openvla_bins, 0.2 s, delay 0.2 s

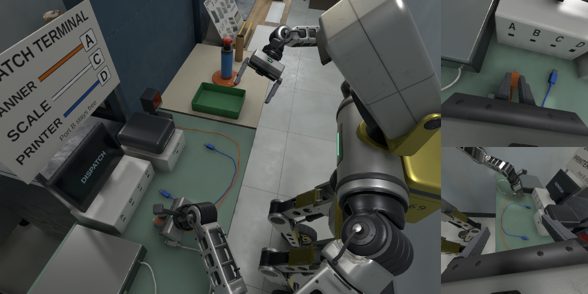R 106 -185 802, -46 88 -8, -87 -47 -17, 110. L -187 230 754, -68 28 68, 29 -75 60, 17. Base. Camera 778, 0 -62 -78

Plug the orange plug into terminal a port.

128 128 128 128 128 128 255 110 128 127 128 128 128 0 128 128 128
